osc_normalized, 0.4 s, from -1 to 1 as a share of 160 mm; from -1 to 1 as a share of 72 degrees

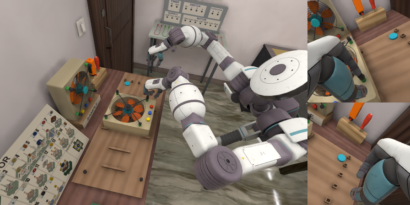R 620 -490 1017, -1 -1 -100, 94 -35 0, 13, tips 22 34 153, 23 82 154, 9 54 93. L 670 -238 975, -3 -13 -99, -94 35 -1, 14, tips 21 -34 153, 23 -82 155, 8 -55 93. Base. Camera 860 443 1697, -20 -64 -74, -98 17 11

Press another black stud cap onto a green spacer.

[0.000, 0.000, 0.000, 0.000, 0.000, 0.000, 0.77, 0.000, 0.000, 0.000, 0.000, 0.000, 0.000, 0.000, 0.000, 0.000, -0.003, 0.003, -0.103, -0.003, 0.006, 0.001, 0.77, 0.000, 0.000, 0.000, 0.000, 0.000, 0.000, 0.000, 0.000, 0.000, 0.000, 0.000, 0.000]
